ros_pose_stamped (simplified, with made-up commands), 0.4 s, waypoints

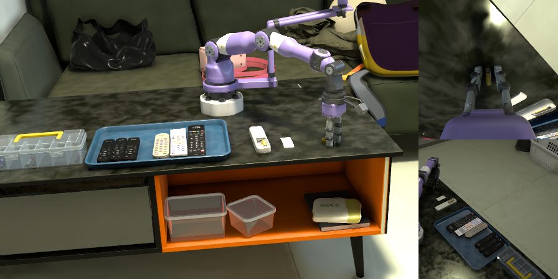R 340 323 15, 0 0 -100, 73 -69 0, 25. Camera 1874 63 675, -92 -6 -39, -3 100 -6
pose: {position: {x: 0.3405, y: 0.3229, z: 0.0153}, orientation: {x: -0.918, y: -0.396, z: 0.001, w: 0.000}}
gripper: {position: 0.0245}

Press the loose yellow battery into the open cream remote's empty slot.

pose: {position: {x: 0.3405, y: 0.3229, z: 0.0153}, orientation: {x: -0.920, y: -0.392, z: 0.001, w: -0.002}}
gripper: {position: 0.0000}
